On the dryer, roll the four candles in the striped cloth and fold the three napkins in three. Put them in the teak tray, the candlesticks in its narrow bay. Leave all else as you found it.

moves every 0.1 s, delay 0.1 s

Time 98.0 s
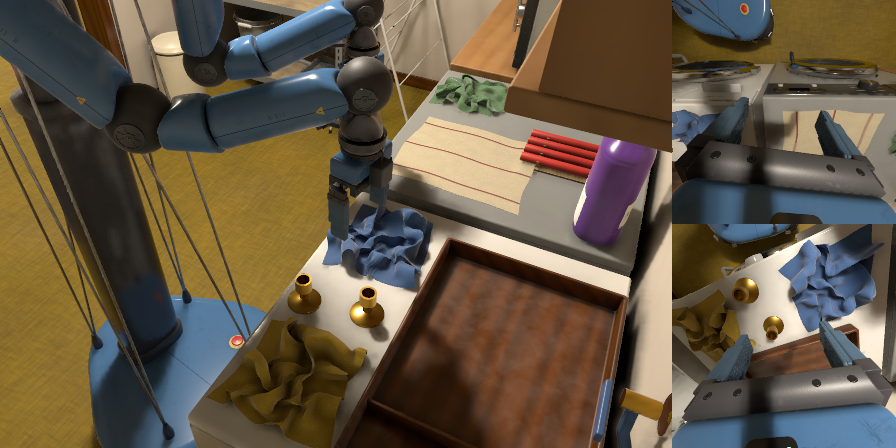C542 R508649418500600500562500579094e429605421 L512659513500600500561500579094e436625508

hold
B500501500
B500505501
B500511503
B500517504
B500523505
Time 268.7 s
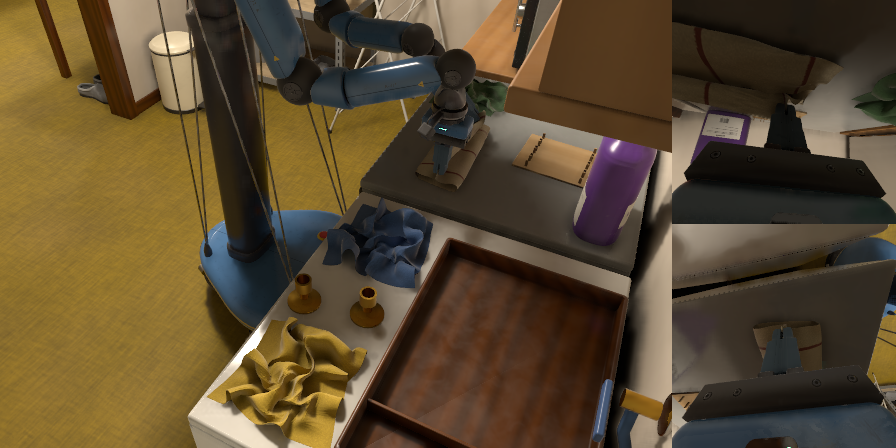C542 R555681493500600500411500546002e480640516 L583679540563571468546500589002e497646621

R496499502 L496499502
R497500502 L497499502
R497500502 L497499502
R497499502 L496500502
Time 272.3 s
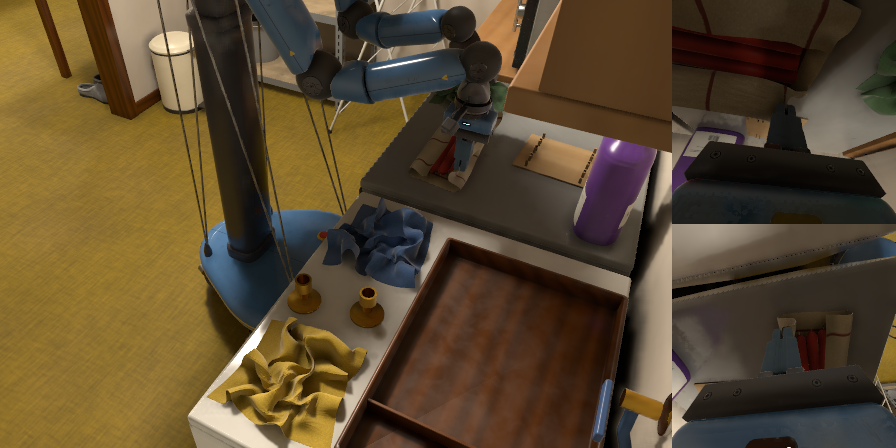C542 R565675487500600500411500546002e491634511 L591676537540589480546500589002e513643604

R510508494 L510507495503500506500
R509508495 L508508496503500506500
R509509496 L507507496503500506500
R508510496 L507508497503500505500
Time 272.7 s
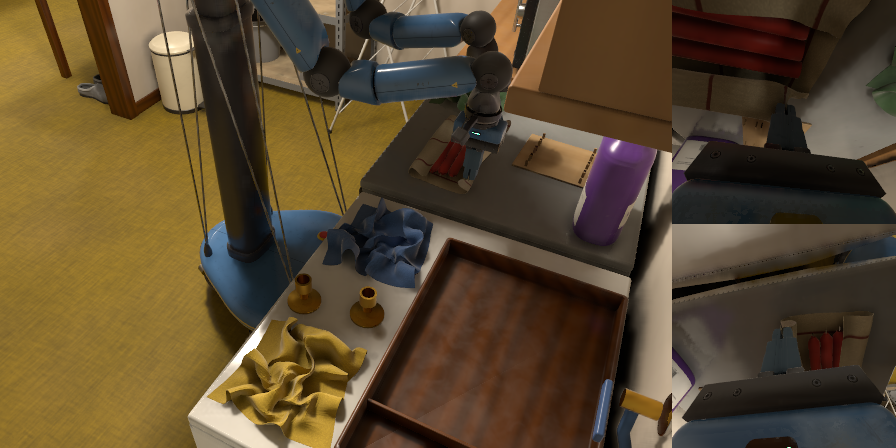C542 R570679485500600500411500546002e495631510 L595679534531594484546500589002e520640598

R507511496 L507509497503500505500
R507512497 L506510497503500505500
R506512497 L505509498502500504500
R504510498 L503508499502500503500
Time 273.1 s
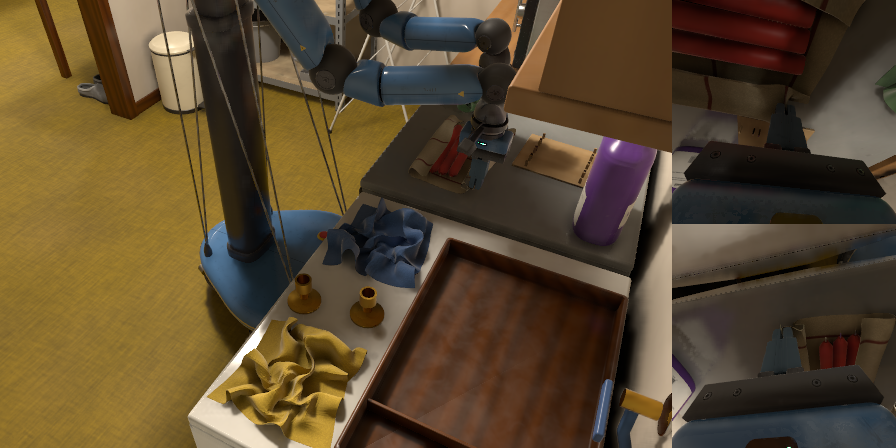C542 R574684483500600500411500546002e498629509 L598683533523597489546500589002e526637594

R502507499 L502506499501500503500
R501505499 L501504499
hold
hold
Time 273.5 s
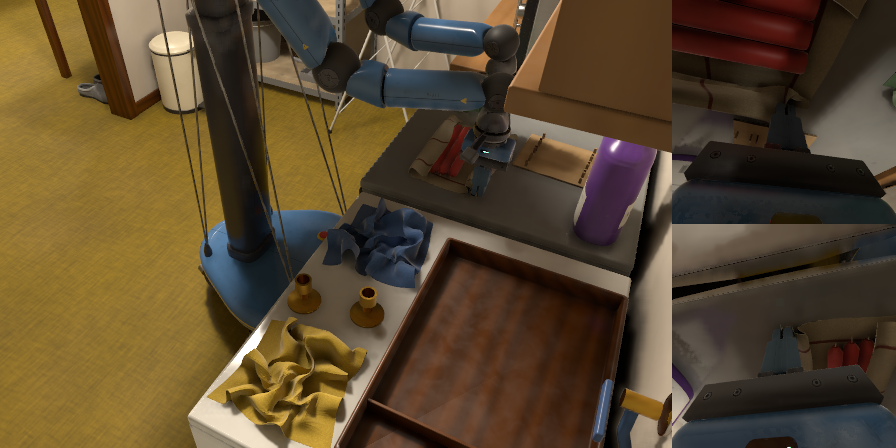C542 R575687482500600500411500546002e499628508 L599686532519598490546500589002e529635592

hold
hold
R502500499 L501500499501500501500
R504500498 L503500498
R507500497 L505499498501500501500
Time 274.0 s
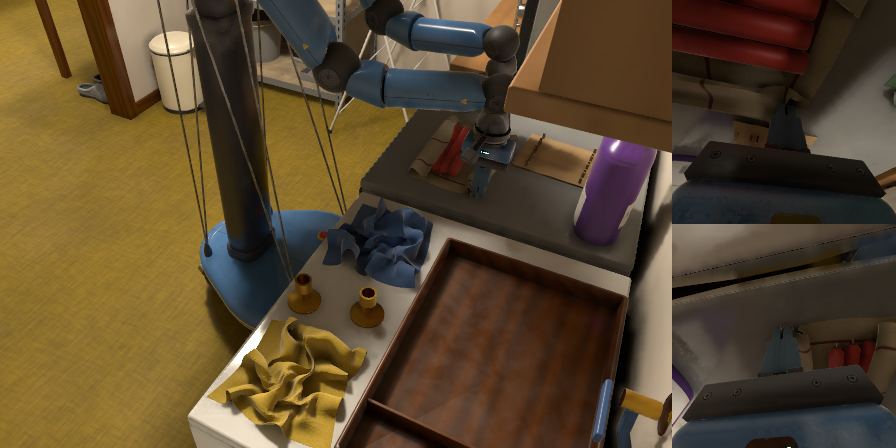C542 R575688482500600500411500546002e499628508 L599686532519598491546500589002e529635591

R509500496 L507499497501500502500
R510500495 L508498496501500503500
R510500495 L507498496501500502500
R509500495 L507498497501500502500
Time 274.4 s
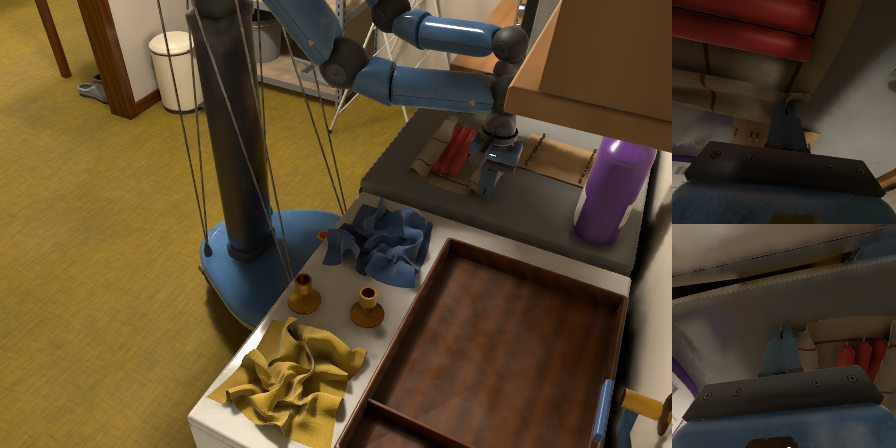C542 R579688481500600500411500546002e503625506 L602686530516598492546500589002e533632588

R508499496 L506499497501500502500
R506500498 L504499498
R504500499 L503499499
R501500499
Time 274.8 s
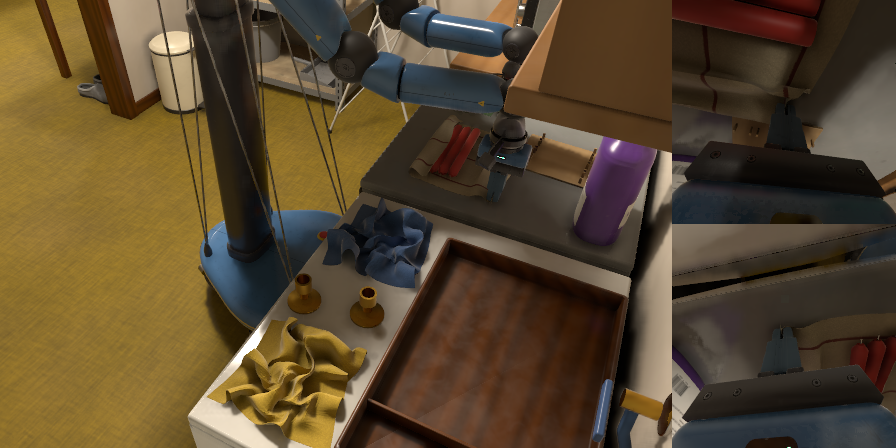C542 R582688479500600500411500546002e507621505 L605686529513599493546500589002e537629586

hold
hold
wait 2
R501499500501500500540 L500500500500500500540
R502499500501500500540 L500500500500500500540
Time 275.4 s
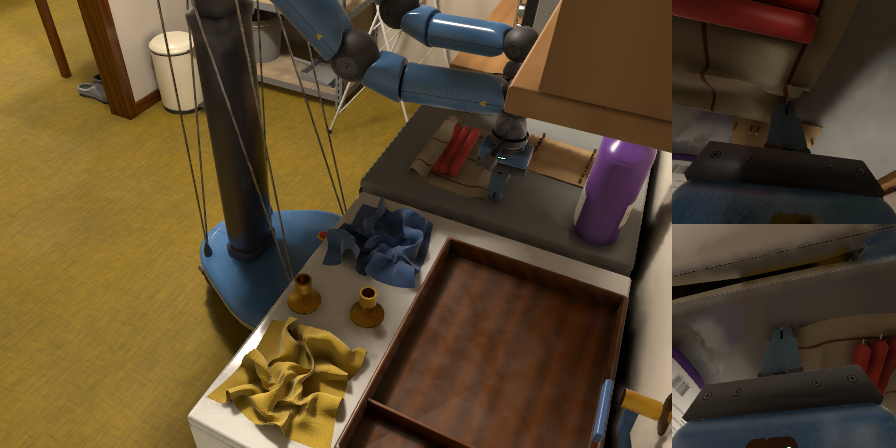C542 R583688478500600500411500546002e508621505 L605686529513599493546500589002e537628586

R502499499500500500540 L500499500500500500540
R501499499500500500540 L500499500500500500540
R502499499500500500528 L500499500500500500537
R502499499 L499499500
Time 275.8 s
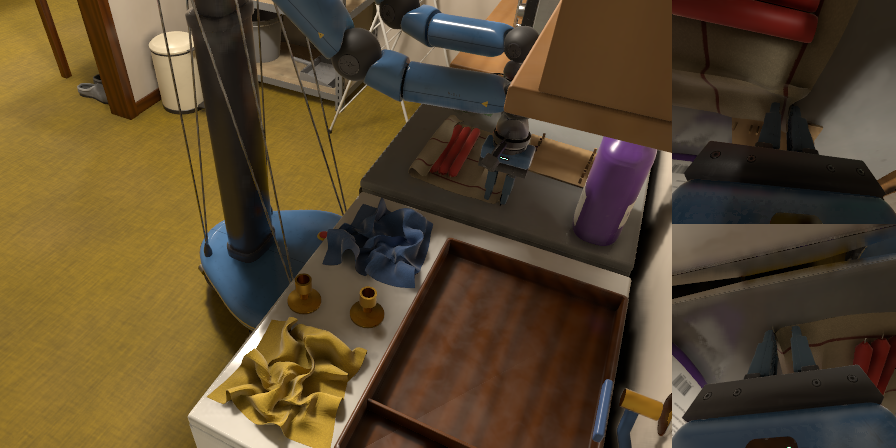C542 R584688478500600500411500546030e509620504 L605686529513599493546500589022e537628586

R502499499
L500499500
hold
R500499500
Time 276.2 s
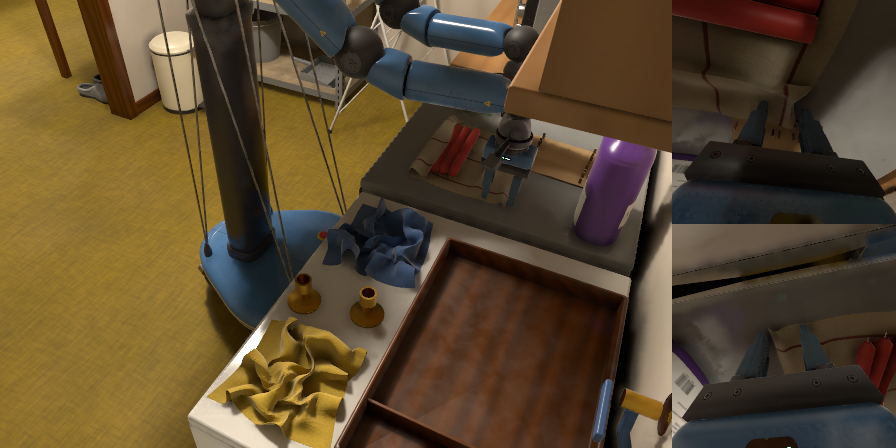C542 R585688478500600500411500546044e510618504 L605685529513599493546500589044e537628586

hold
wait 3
R500493500 L499493501501503501500
R500485501 L499487501502506501500
R498480503 L499482500502509501500
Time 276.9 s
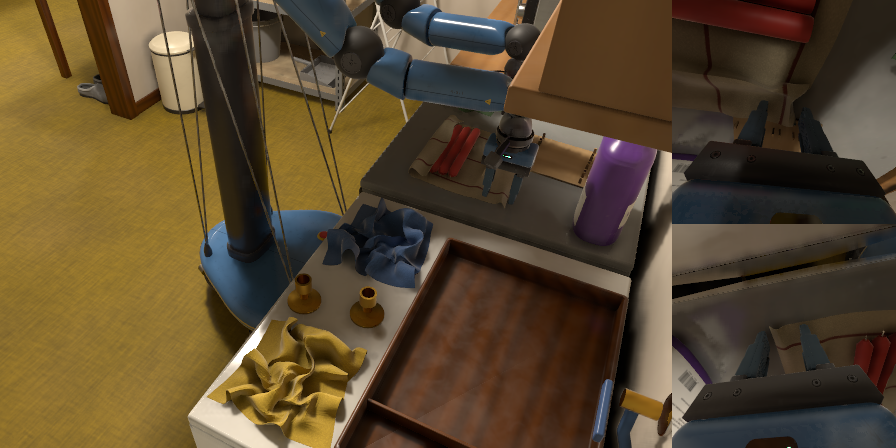C542 R585685478500600500411500546044e510618504 L605683529512599494549499587044e538628585

R497478505 L497480501502511502500
R496482506 L496481502502514502500
R495486507 L494485502502516501500
R493489510 L493488503502516500500
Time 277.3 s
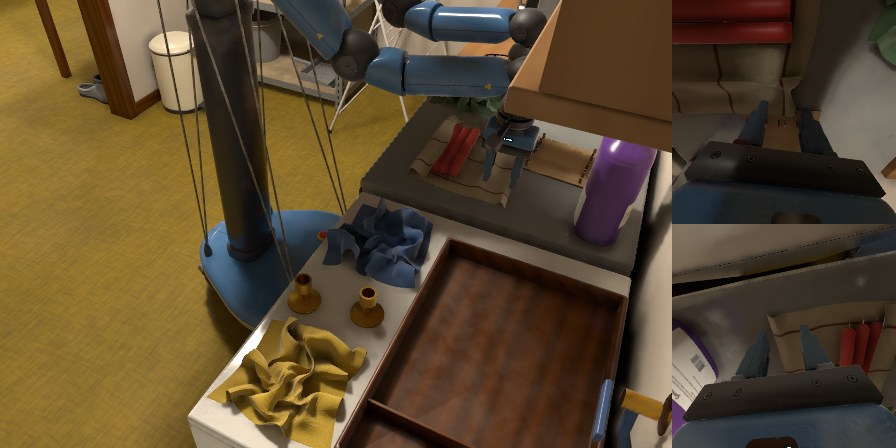C542 R583677480500600500411500546044e508621505 L604676530509599495564498577044e539627585

R491491512 L491490504502516501500
R489492513 L489490504502517501500
R488493515 L488491504502517500500
R486494517 L486493505502516500500
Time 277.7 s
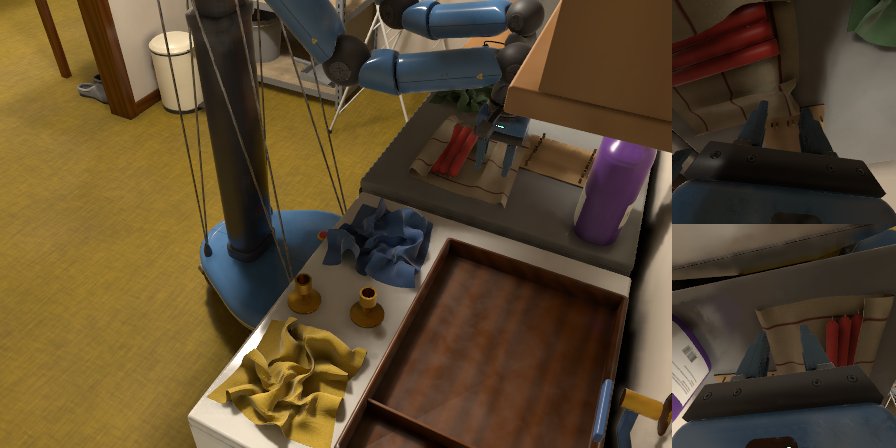C542 R579673485500600500411500546044e504625508 L600671531507600496581497558044e537628586

R485495518 L485494506502516501500
R485497518 L485496506502515501500
R486498517 L486498505501512501500
R489499513 L489499503501509500500
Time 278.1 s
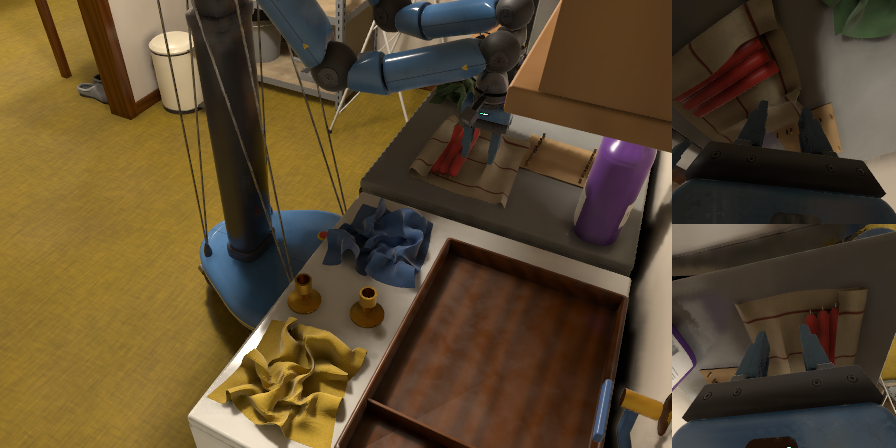C542 R573671493500600500411500546044e498630512 L593669534506600497593496538044e534631587

R493500508 L493500502501506500500
R497500504 L497500501
hold
hold
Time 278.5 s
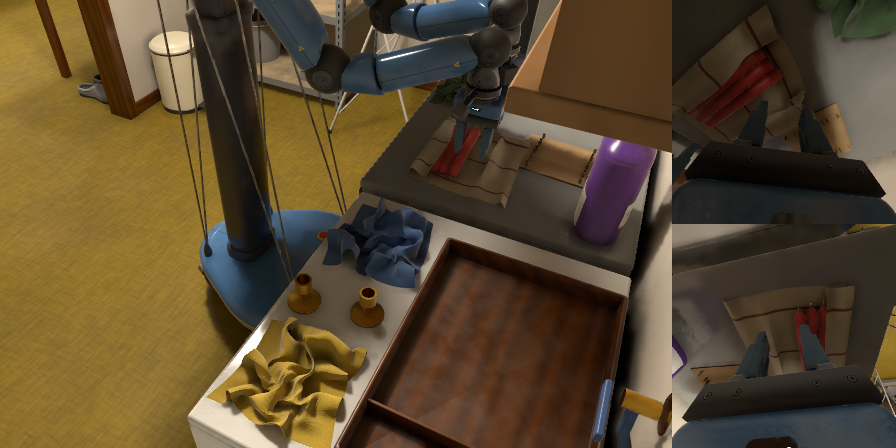C542 R570671496500600500411500546044e495632514 L591669534505600497595496531044e532633589

hold
R498500503500500500465 L497501501500503500465
R495502507 L493502503500507500500
R492504511499500499500 L489504504501511499500
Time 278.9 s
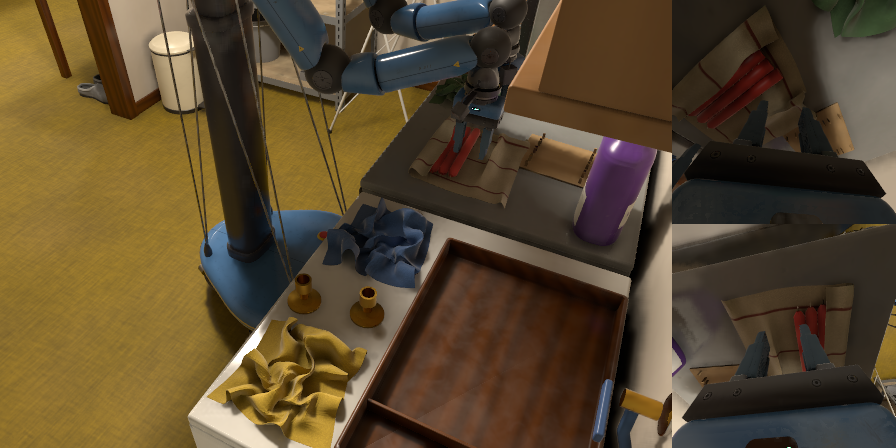C542 R570672497500600500411500546044e495632514 L590669535505600497596496528044e531633589

R491504514 L486507505501514499500
R489505515499500499500 L484508506501516499500
R488506515 L483508507501516500500
R487507515500500499500 L483508506500516500500
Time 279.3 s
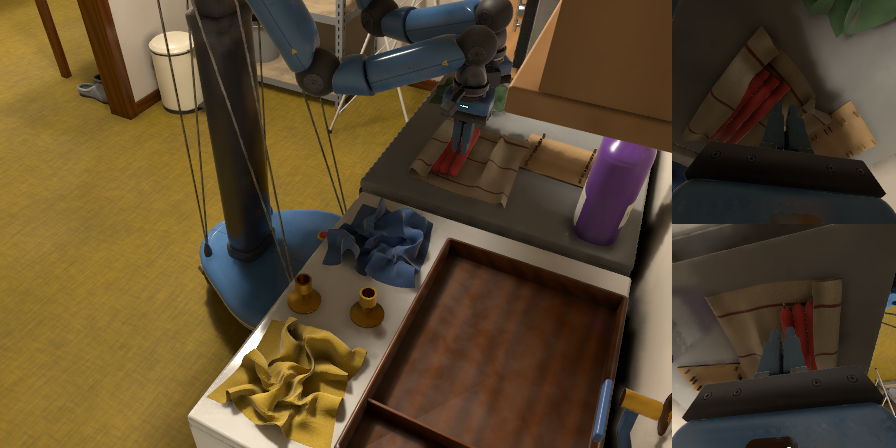C542 R566674503502600499411502546008e490636517 L584672537506600497600494506009e527636592

R486507515500500498500 L483508506500517499500
R486507514 L482509507501517499500
R485507514499500499500 L482509507501516499500
R484507513 L482508506501516500500
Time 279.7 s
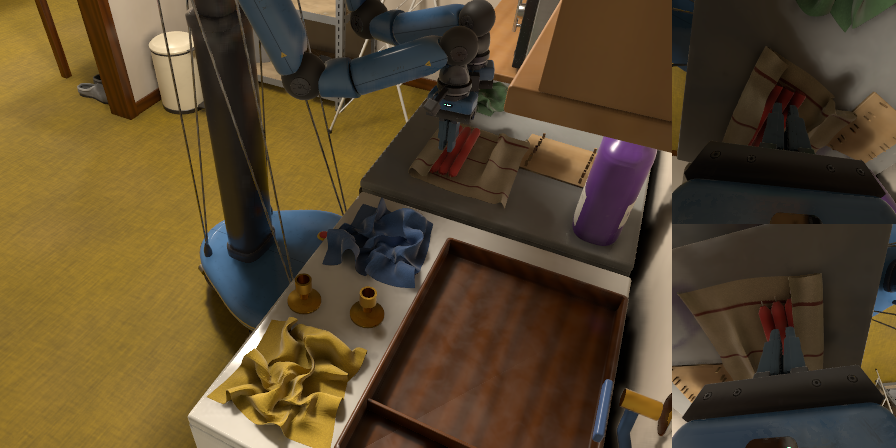C542 R560677509504600499411504546008e482639520 L576676540506600497598493481009e520640597

R483507513 L481508506501515501500
R482507513501500502500 L480509507502513503500
R482507513502500503500 L480509508503510504500
R486509510502500503500 L485509506502508503500
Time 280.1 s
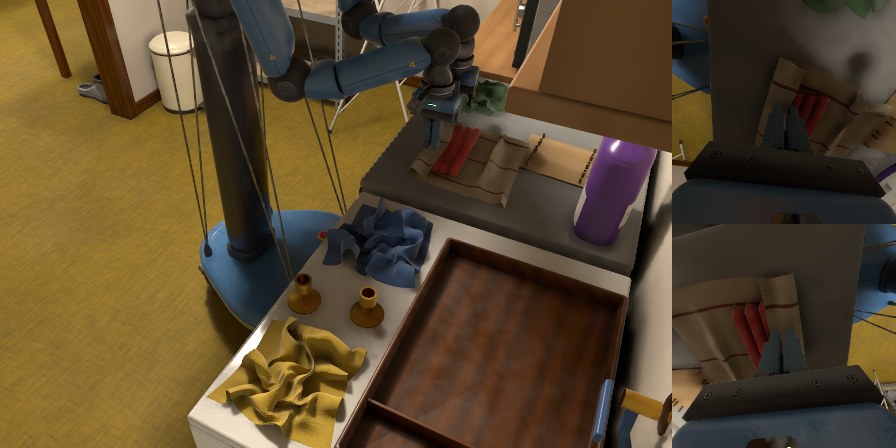C542 R552680515502600499411503546008e475642523 L568680543503600498592496460009e515642601

R490510506 L490510504501506502500
R495509503 L495510502
R498507501 L498508501
R499504500 L499504500
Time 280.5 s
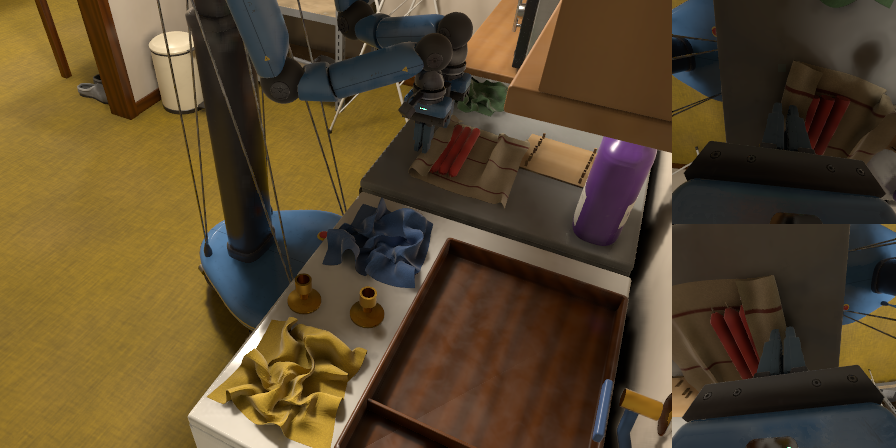C542 R549684518500600500411500546008e471643524 L564684544501600499589499454009e512643603

hold
R500500500
hold
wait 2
R502500499 L502501500
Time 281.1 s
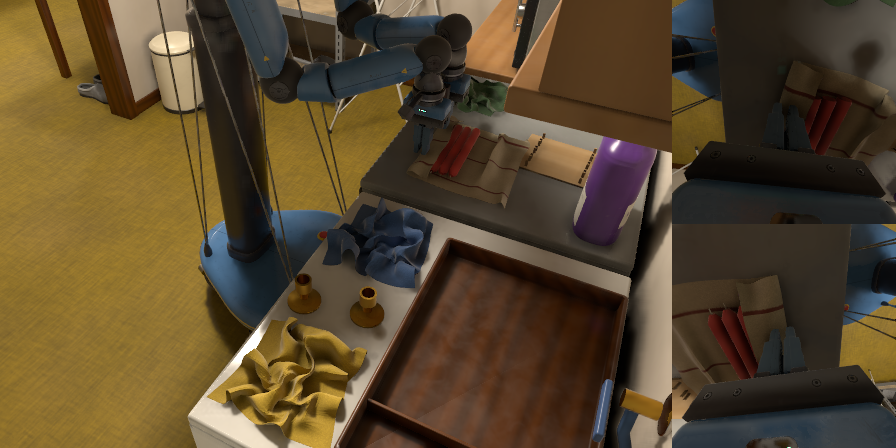C542 R548685518500600500411500546008e470643524 L564685544501600499589499454009e512643604

R504500498 L503501499
R506500497 L505501497
R508500496 L508501496
R509501496 L509501495
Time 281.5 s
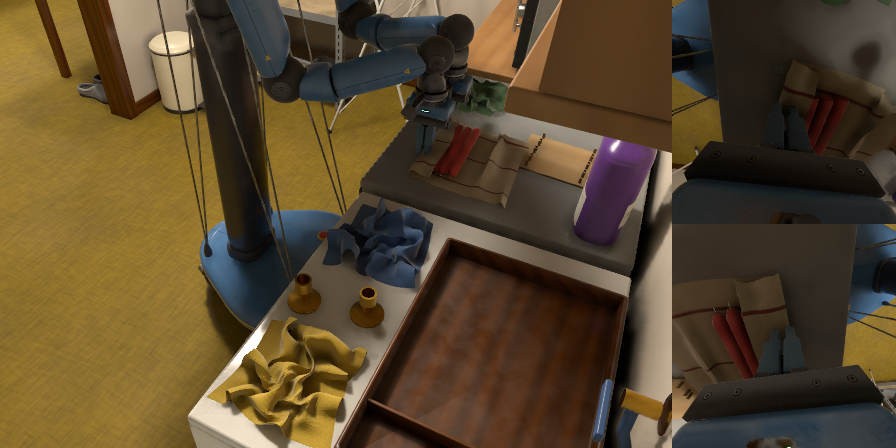C542 R550685517500600500411500546008e472643523 L565684544501600499589499454009e513643603

R509501495 L509501495
R509501495 L509501496
R509501495 L509501496
R509502496 L509501495
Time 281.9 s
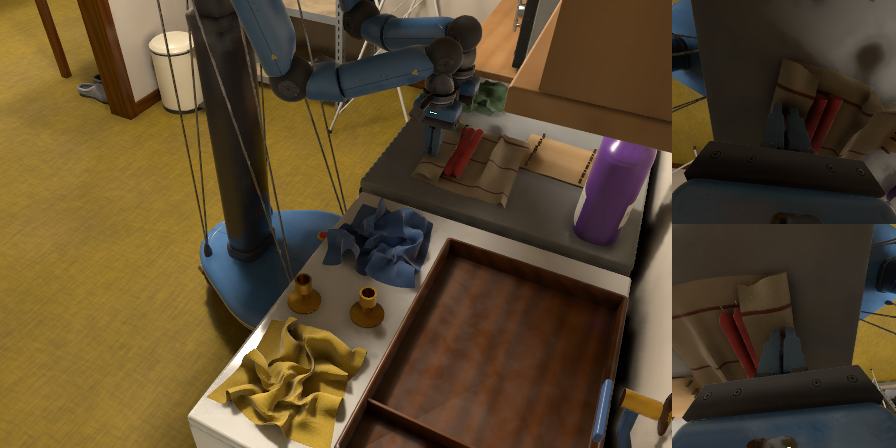C542 R554684515500600500411500546008e476642523 L569684542501600499589499454009e516642600

R509502496 L509501496500500501497
R508502496 L508501496
R507502496 L507501496
R505501497 L505502497
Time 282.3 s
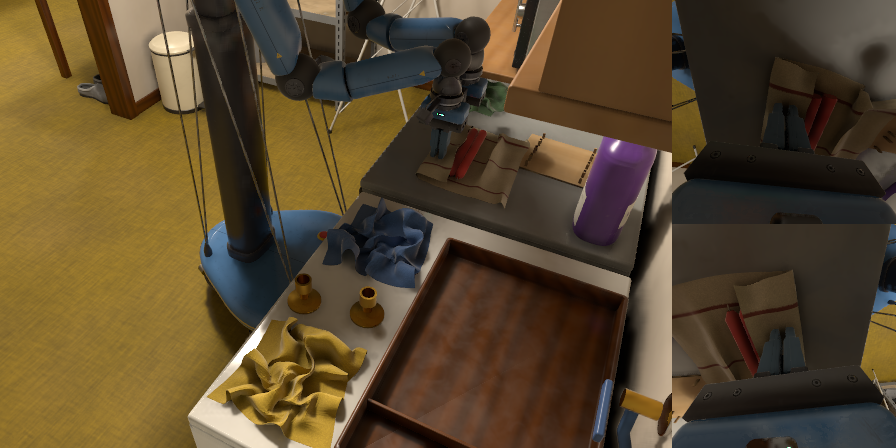C542 R558685513500600500411500546008e479641522 L573684540500600499589500454002e519640598

R504502498 L504502498500500500507
hold
hold
hold
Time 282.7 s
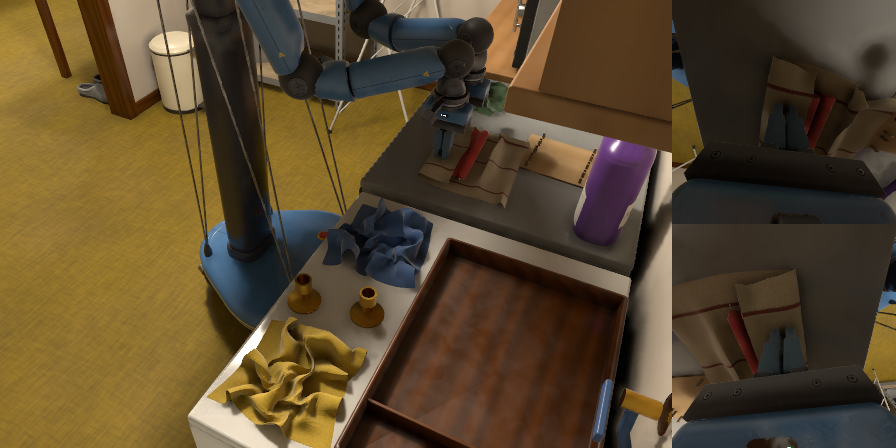C542 R559684512500600500411500546008e481640521 L574684539500600499589500454007e520640597

hold
hold
hold
R502502499 L502501499
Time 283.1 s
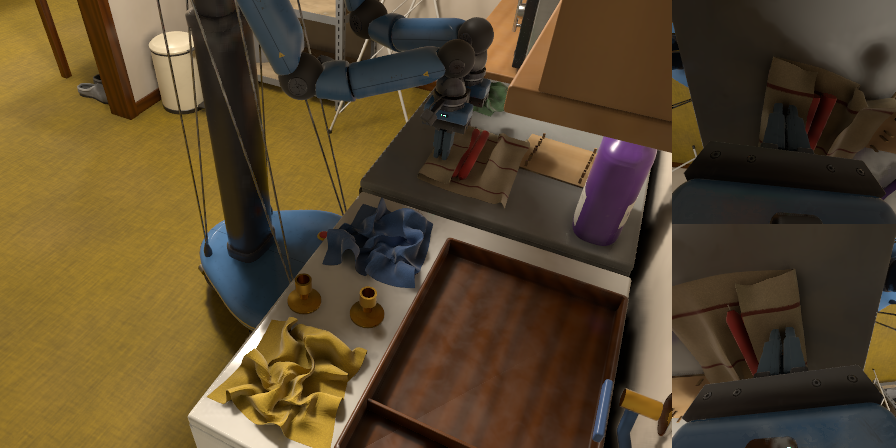C542 R559684512500600500411500546008e481640521 L574684539500600499589500454007e520640597

R503502498 L504501498
R506502497 L507502497
R507502496 L509501496
R508502496 L510501495
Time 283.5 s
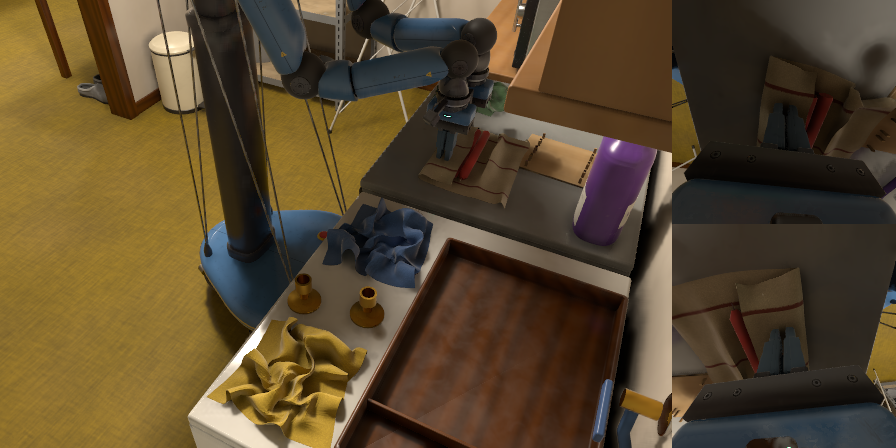C542 R561684511501600500411500546008e482639521 L576684538500600499589500454007e521639596

R508502496 L510502495
R508502495 L510501495
R509502495 L510501495
R509502495 L510501495
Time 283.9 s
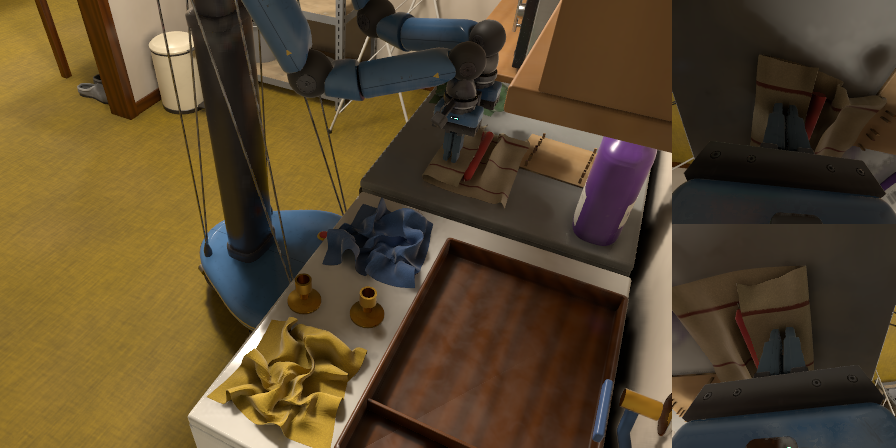C542 R565684509500600500411500546008e486638520 L580684536500600499589500454007e524637593

R508501495 L510501495
R508501496 L511501495
R509501496 L510501495
R509501495 L510501495
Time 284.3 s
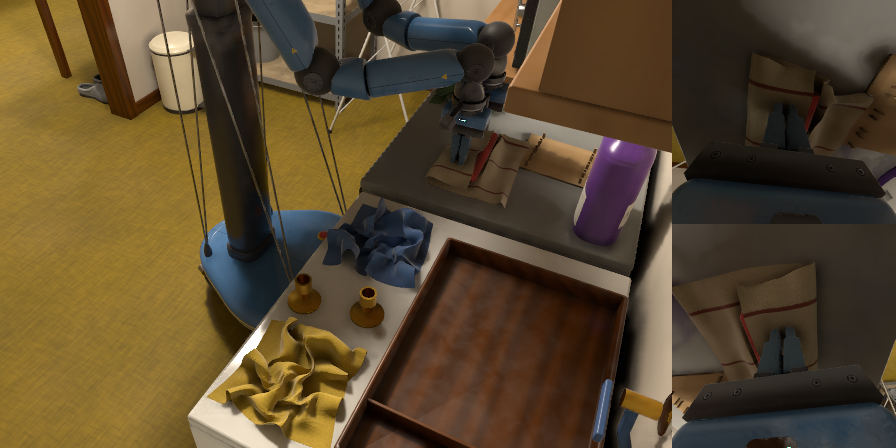C542 R568684507500600500411500546008e489636519 L584684534500600499589500454008e528635590

R509501495 L510501495
R509501496 L510501494
R509501496 L510501495
R508501496 L509501495
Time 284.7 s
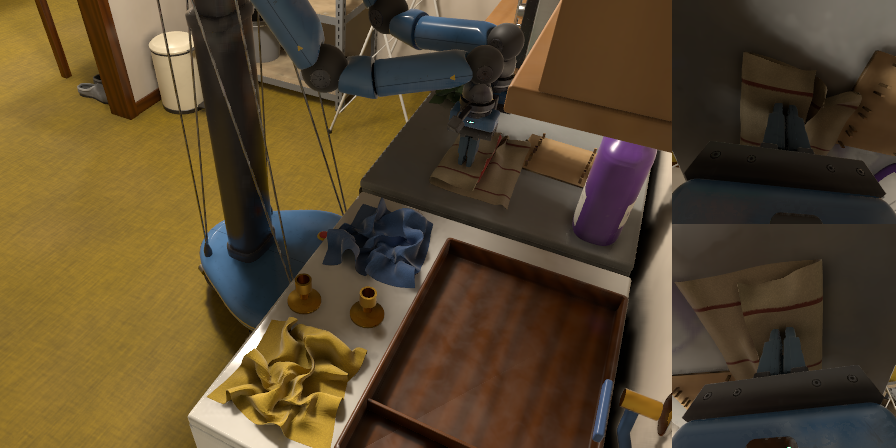C542 R572684505500600500411500546008e493634518 L589684531500600499589500454007e531632588

R506501497 L508501496
R505501498 L506501497
R503501498 L504501498
R502501499
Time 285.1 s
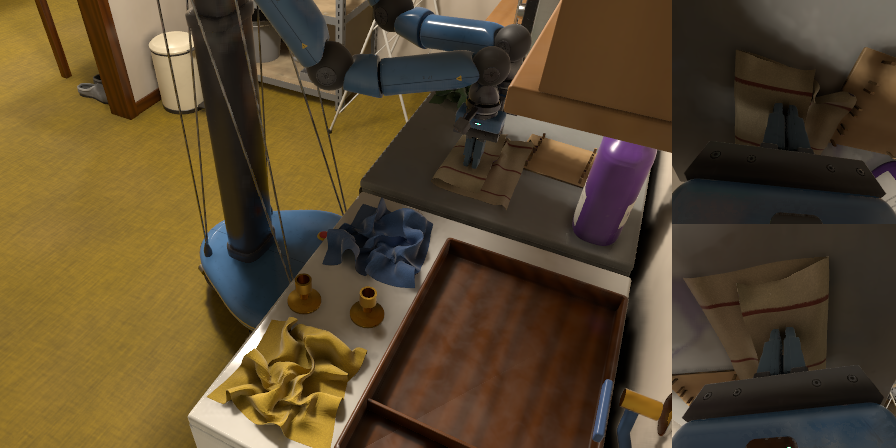C542 R575684504500600500411500546008e496632517 L592684530500600499589500454007e534630586

hold
hold
hold
R499499500500500500540 L500499500500500500540
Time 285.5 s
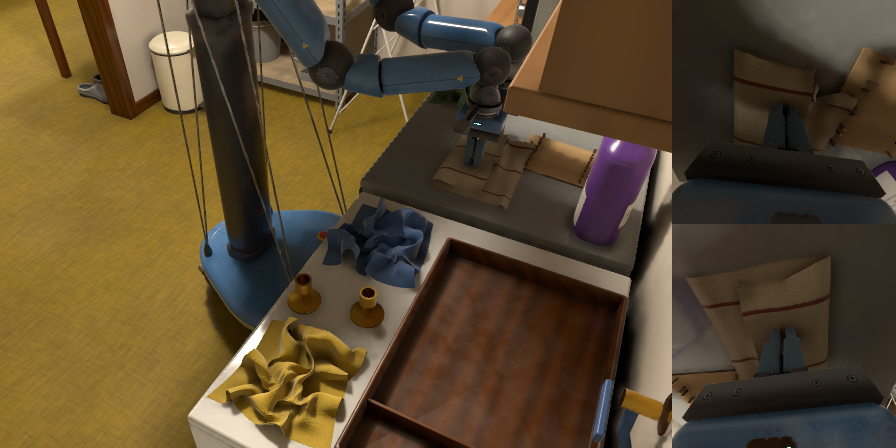C542 R575684504500600500411500546008e496632517 L592684530500600499589500454007e534630585

R499496500500500500540 L500496501500500500540
R500493501500500500540 L499493501500500500540
R499491501501500501540 L497491501501500500540
R498491501502500504540 L496491502502500504540
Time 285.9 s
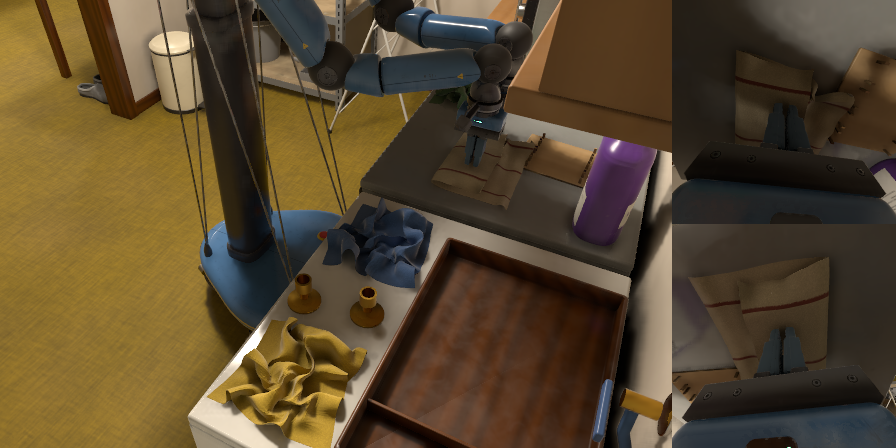C542 R575683504500600500411500546015e496632517 L592682530500600499589500454010e534630586

R499492500504500507540 L496492502504500508540
R499494501505500509540 L497494502505500509540
R498496501505500510540 L496496502505500509540
R498497501504500509540 L495497502504500508540
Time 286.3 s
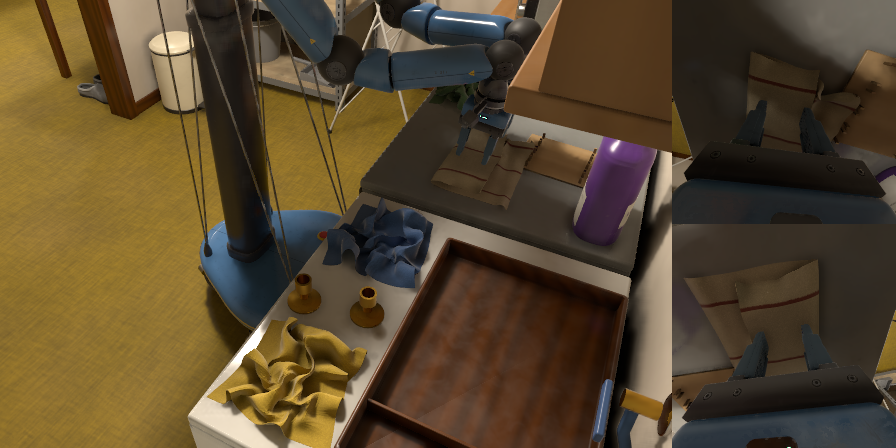C542 R574680504489599506412488546048e501628515 L590679531489599505588512454054e537627583

R498497501503500507540 L495497503504500507533
R497498501503500505531 L496498503503500505500
R498499501502500503500 L497498501501500503500
L498499500501500502500
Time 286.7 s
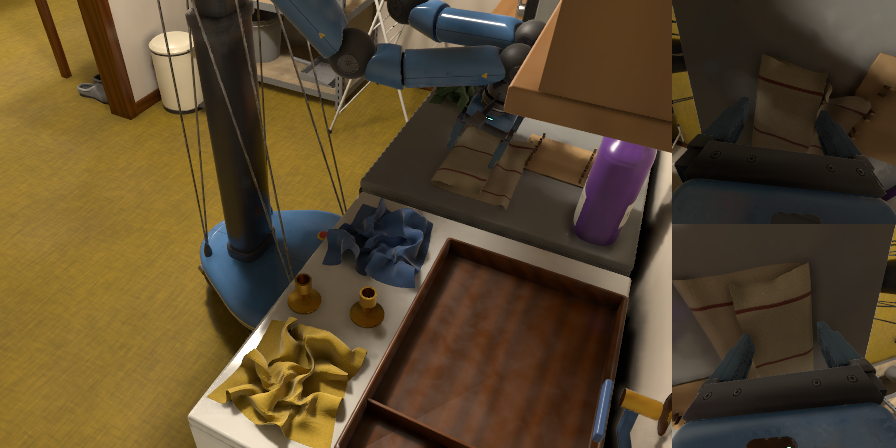C542 R573679504480597511414477545088e507624514 L588679532480597510586523455094e541623580

R499500501500500501500 L499500500
hold
R500499500
hold
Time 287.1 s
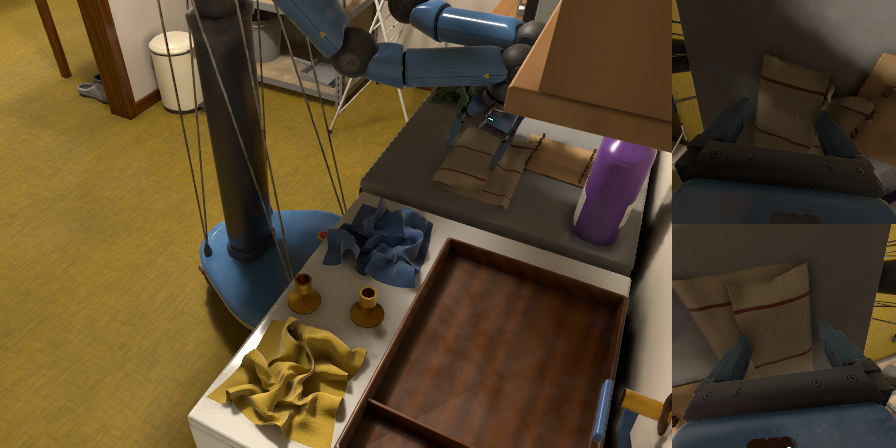C542 R573679505478597511414476545094e507623514 L588679532479597511586524455094e542622580

hold
hold
R500502500 L500501500
R500503500 L500503500
R500505500 L500505500
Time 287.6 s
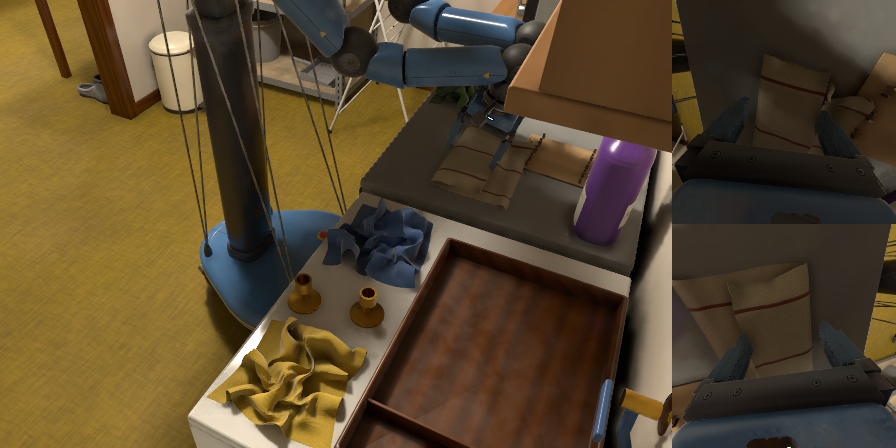C542 R573679505478597511414476545094e508623513 L588679532479597511586524455094e542622580

R500506500 L500506500
R499507500 L500506500
R499506500 L499507501
R498507501 L498507501
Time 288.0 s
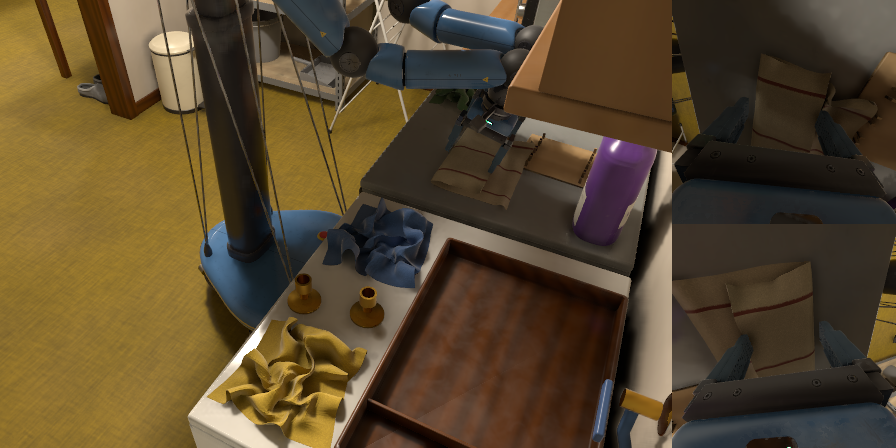C542 R573682505478597511414476545094e508623514 L588681532479597511586524455094e542622580

R498507501 L498507501
R497506502 L497506501
R496504502 L496504502
R495502503 L494502503
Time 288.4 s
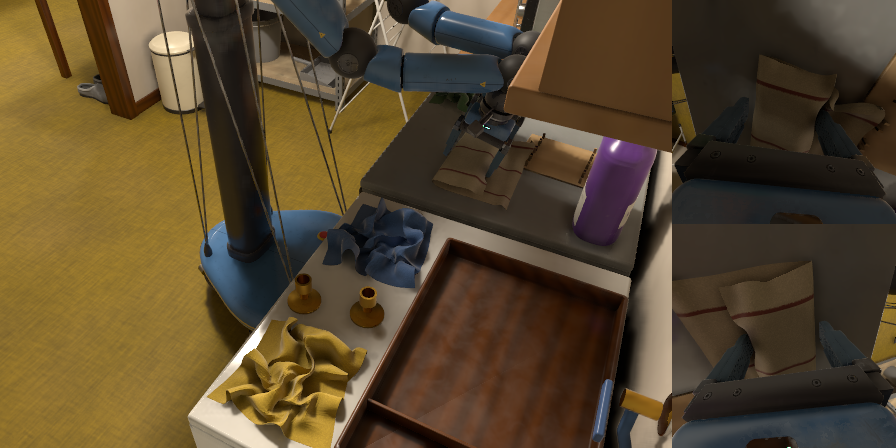C542 R573684505478597511414476545094e507624514 L587685532479597511586524455094e541623580

R493500504 L493500504
R492500504 L493500504
R493501504 L493500504
R494500503 L493500503
